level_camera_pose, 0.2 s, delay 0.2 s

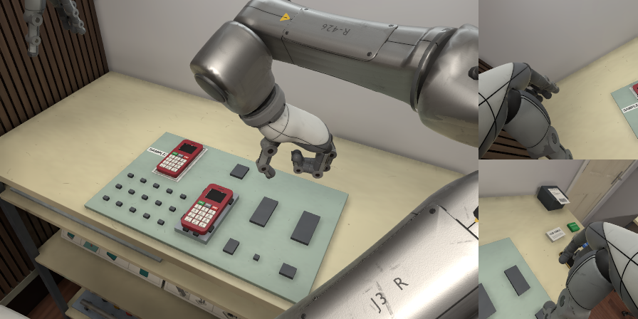R 98 413 460, -1 100 9, 100 1 3, 41, tips 13 11 129, 16 90 130, 7 47 80, -11 44 71. L -350 304 719, 0 100 0, -32 0 -95, 104, tips 9 10 133, 25 -112 135, 7 -113 135, -11 -113 131. Camera 628, 1 65 76, 100 -2 0
R525603365499600509600501503041t500500500i500500500m500500500r500500500 L412576430500600500468500405104t500500500i500500500m500500500r500500500

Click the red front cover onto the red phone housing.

R526601364500600508600500505061t497485504i500516505r501499500
